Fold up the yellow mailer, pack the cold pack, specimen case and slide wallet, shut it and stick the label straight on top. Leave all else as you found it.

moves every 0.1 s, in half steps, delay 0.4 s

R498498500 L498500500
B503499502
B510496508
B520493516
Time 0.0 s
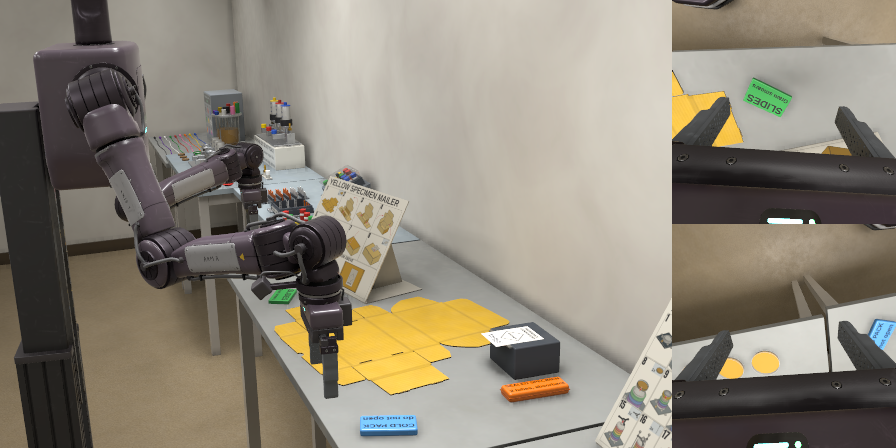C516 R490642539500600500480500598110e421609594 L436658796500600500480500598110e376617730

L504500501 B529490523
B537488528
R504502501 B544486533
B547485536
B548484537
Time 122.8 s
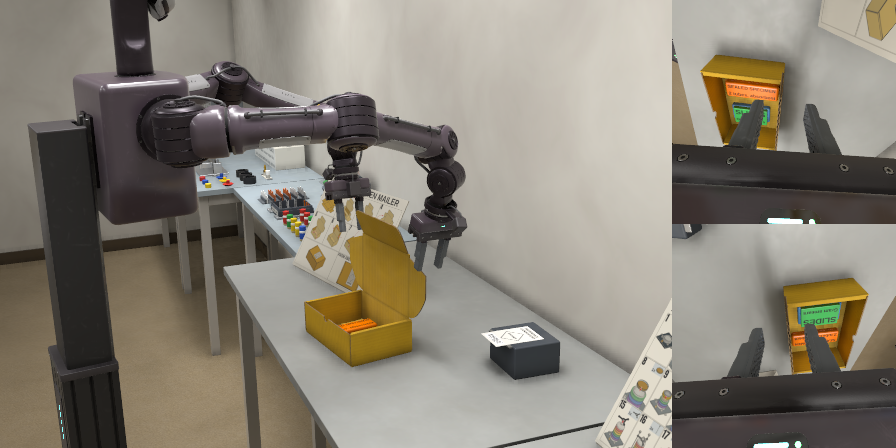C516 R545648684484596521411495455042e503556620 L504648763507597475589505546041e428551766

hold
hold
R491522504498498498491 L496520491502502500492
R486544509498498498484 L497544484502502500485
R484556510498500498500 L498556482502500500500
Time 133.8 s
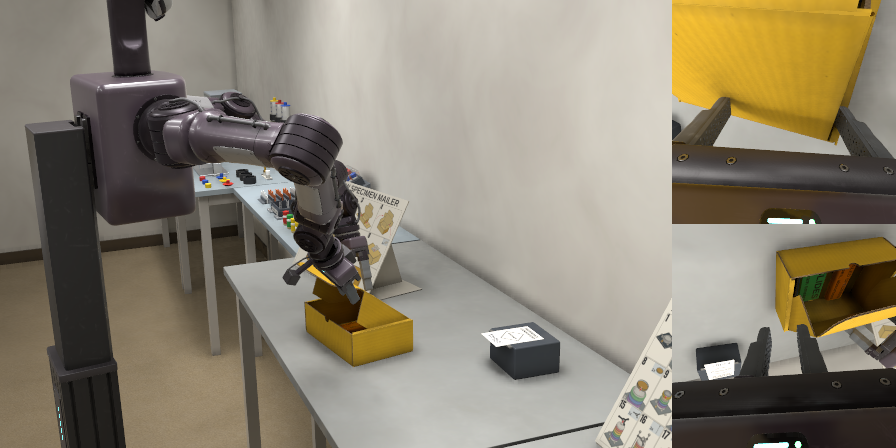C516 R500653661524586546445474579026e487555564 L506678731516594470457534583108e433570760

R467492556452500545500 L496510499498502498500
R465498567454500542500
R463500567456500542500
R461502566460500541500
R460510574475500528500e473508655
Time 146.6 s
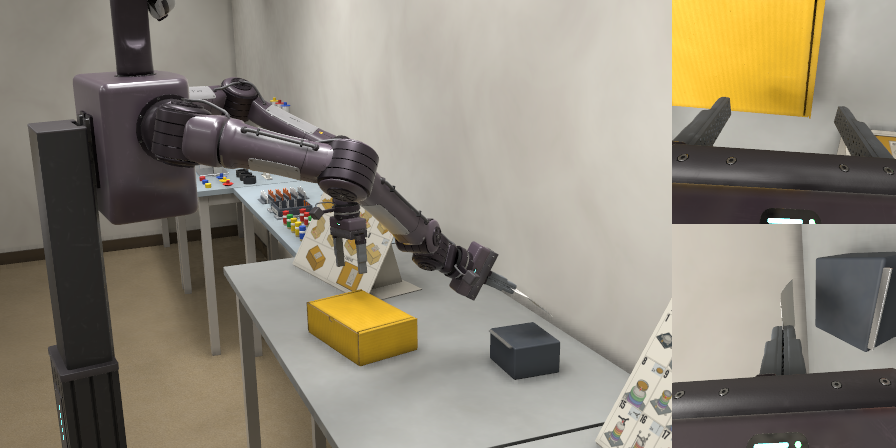C516 R589654670583550524452587487000e501572598 L503666737505599489455512588108e434561760

hold
R454500524498496500500 L498502498499528494500
R411500545498492502500 L501506494495556487485
R397500554498490502500e501500504 L503506493497564484500
R399500554498490502500e503500514 L501506496497564484460
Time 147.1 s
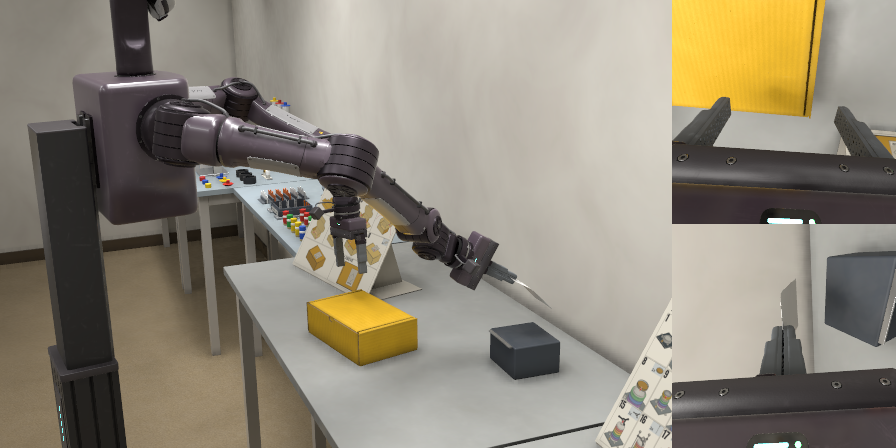C516 R590652670583550524452587487000e501571597 L503666737505599489455512588108e434561760

R399504556498490502500e502506518 L503506493498564482460
R401504556498490502500e503508522 L503506493498564482460e500506500
R401504554498490502500e503508526 L503506493500564482460
R400504552498492502500e502514530 L503508495500564480460e496516503
R399504554499492504500e501518535 L503506493499562478460
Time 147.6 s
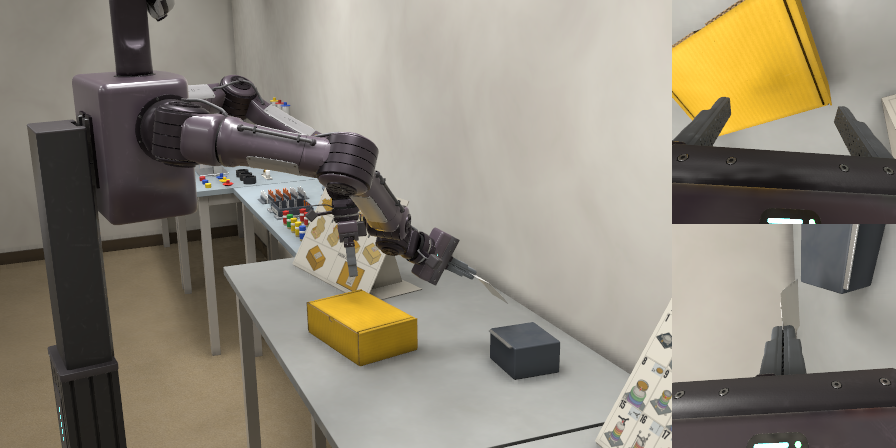C516 R564653684580552530451585481000e501570597 L504668735510598481512517598100e433559760

R399502554499490504500 L501506494501562477460e496512503
R401502554498490502500 L503506493503562477460
R401504554498490502500 L503506493504558479467e500516498
R401504554500490502500 L501502496501536485500
R406502548500490502500
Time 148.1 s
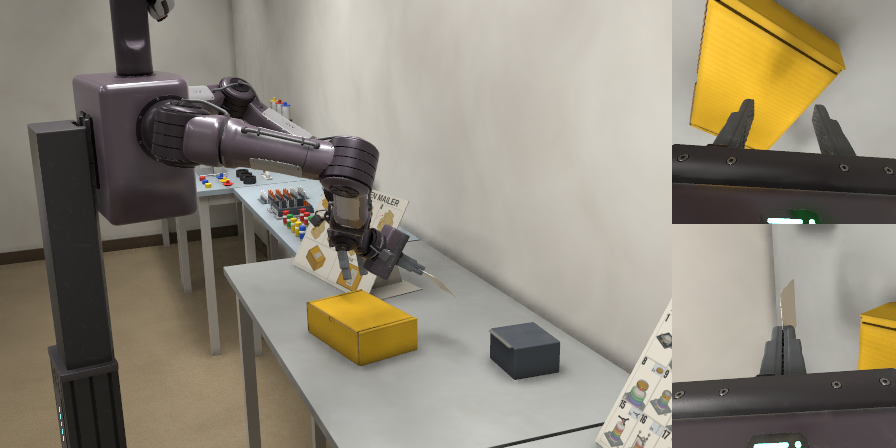C516 R537654700575555536450583476000e501574604 L506670734515595474568509572045e432561762

R441500529
R479498508 L498498498
hold
R502500498
hold
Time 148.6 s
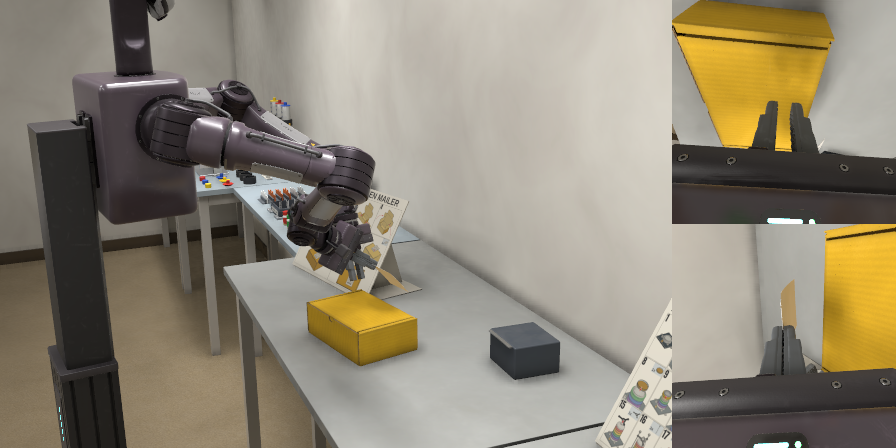C516 R514655713571557542451582471000e500580614 L506671733517594470586500551012e431562763

hold
R498498498
hold
R499498496
hold
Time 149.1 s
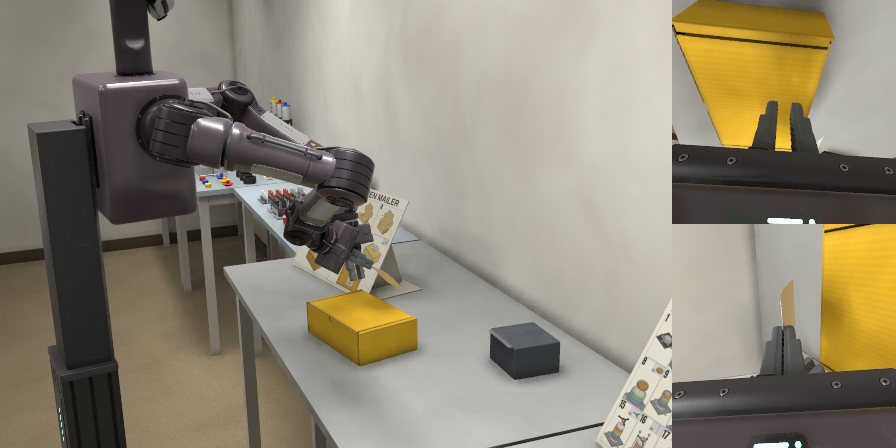C516 R514655713571557542451582471000e500580615 L506671733517594470586500551012e431562763

hold
hold
R491520498498500500500
R485540495
R480538490
R479524488
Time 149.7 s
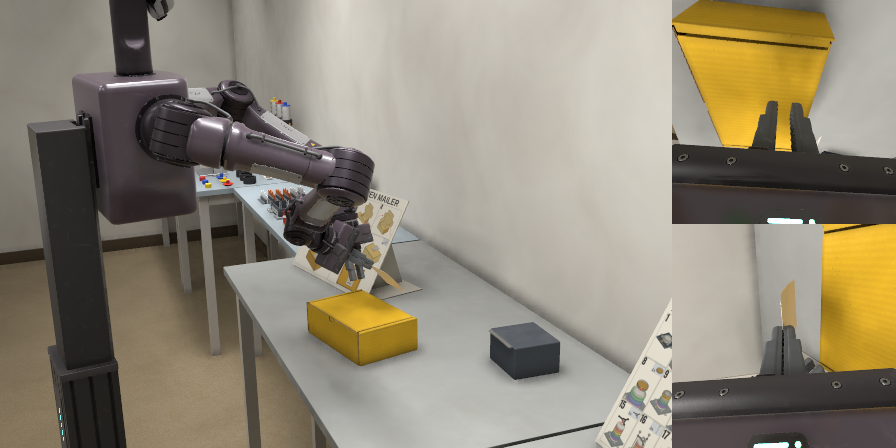C516 R514655712571557542451582471000e500580614 L506671733517594470586500551012e431562763

R479518486
R479516486
R481516486
R481516488 L501498494
R481520490 L516502468502502500500
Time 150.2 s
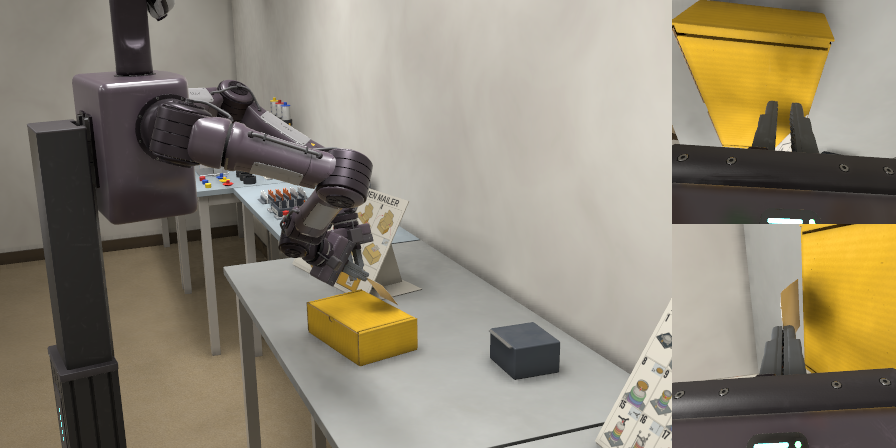C516 R510663711571557541451582471000e499581618 L506671733517594470586500551012e431562763

R481522490 L532508440504502497500
R483526487 L542510426
R485528487 L540512426504500497500
R485528489 L532528438
R486528493 L523546456502500498500
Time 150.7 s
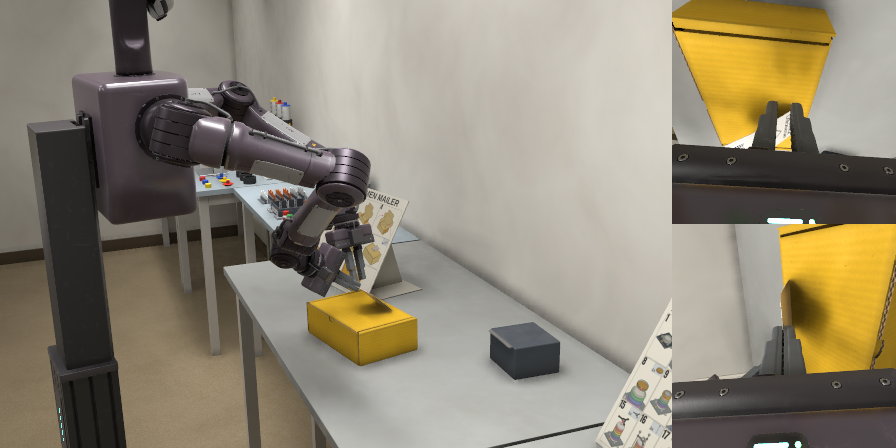C516 R505668708571557541451582471000e498582621 L509672728517594470586500550012e435564759

R489528496 L510546478
R491526498500500500512 L501532494
R493516497 L498514500
R494502499 L496506503
hold
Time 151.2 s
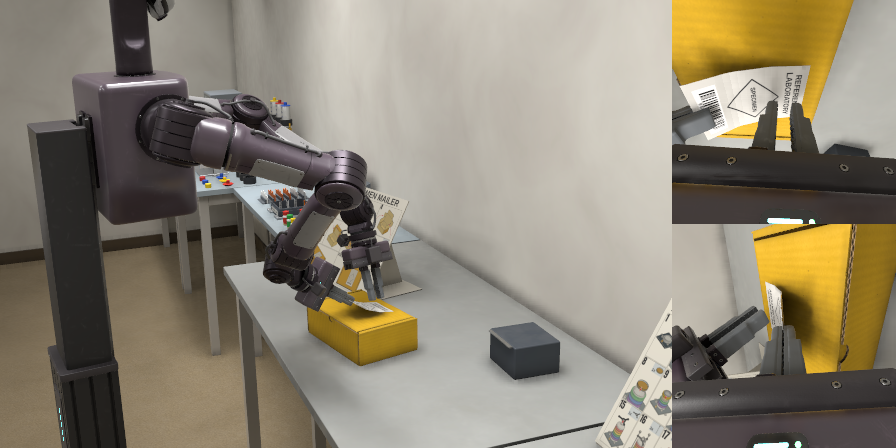C516 R502676705571557541451582471000e497584626 L518680712519594472587497550012e442573745

hold
hold
R500498500500500500504
hold
R498496498
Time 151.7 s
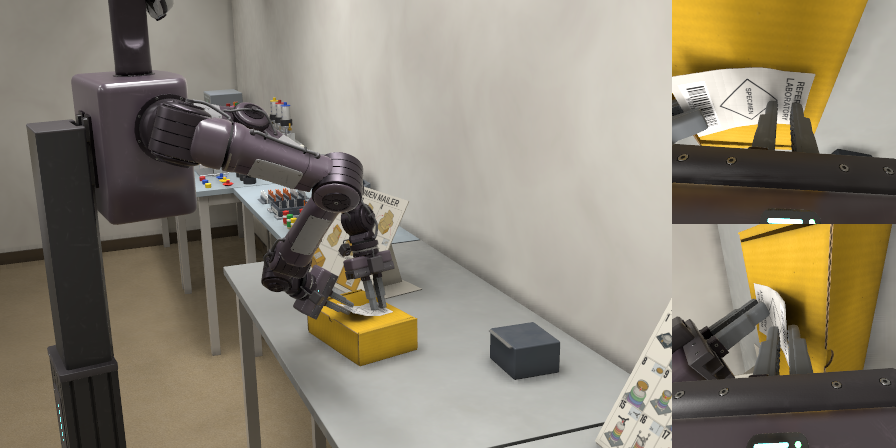C516 R500679705571557542451582471012e496585627 L518683712519594472587497550013e442575744

R495492497
R491488494
R477478487
R463468479
R451452471
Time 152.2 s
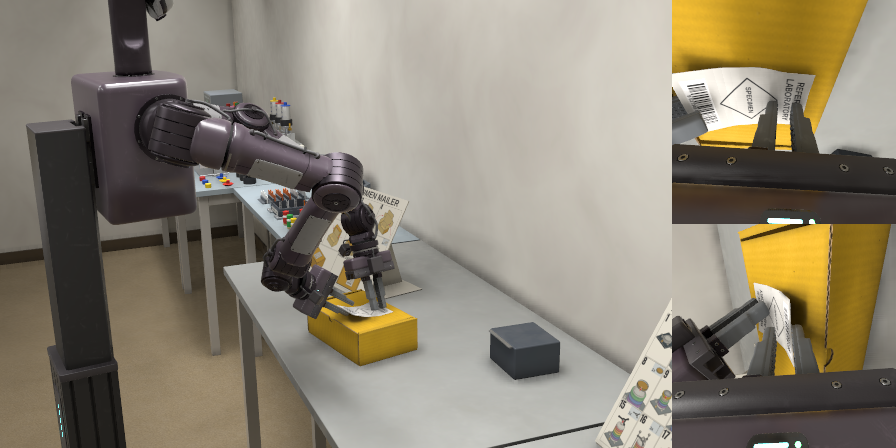C516 R500679705571557542451582471016e496585626 L518683712519594472587497550013e442575744

R449440460 L496502501
R475446440 L494488499e504488501
R509460425 L489476498
R520470428 L482476492
R516476441 L472484485
